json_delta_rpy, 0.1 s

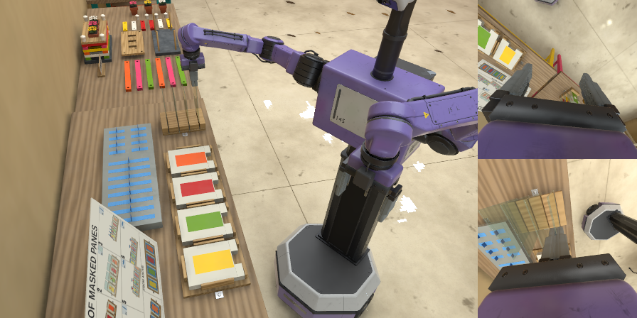R 223 -699 181, -2 2 -100, -84 54 2, 2. L 528 221 423, 0 0 -100, 0 100 0, 94. Base. Camera 1121 405 1054, -54 -50 -68, -70 72 2

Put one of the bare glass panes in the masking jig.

{"right": {"position": {"x": 2.2, "y": 4.0, "z": 1.5}, "rotation": {"roll": -0.5, "pitch": 0.2, "yaw": -0.3}, "grip": 0.00}}
